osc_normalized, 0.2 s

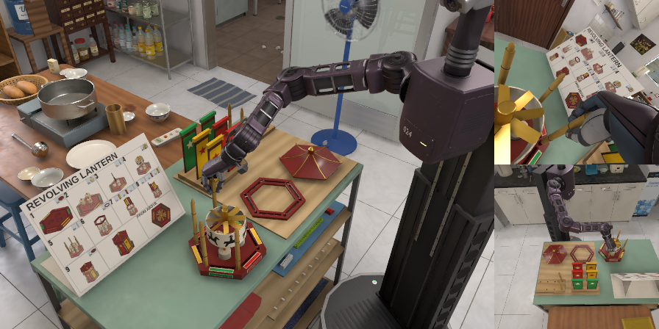R 600 -251 173, 0 0 -100, 91 -42 0, 6, tips 13 30 105, 21 50 106, 6 48 105, -8 34 51, -17 32 46. Base. Camera 894 700 1049, -30 -72 -62, -92 39 0

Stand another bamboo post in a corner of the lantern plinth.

[-0.001, -0.007, -0.018, 0.040, -0.015, 0.000, 1.00, 0.000, 0.000, 0.000, 0.000, 0.000, 0.000, 0.000, 0.000, 0.000, 0.000, 0.000, 0.000, 0.000, 0.000, 0.000, 0.000, 0.000, 0.000]
